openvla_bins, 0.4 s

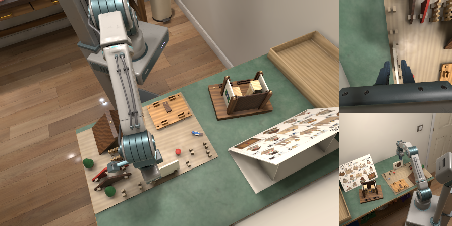R -60 188 686, 6 49 87, -40 -79 47, 23. Base. Camera 841, -6 -49 -87

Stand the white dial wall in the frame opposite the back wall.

129 131 134 128 128 128 54 128 128 128
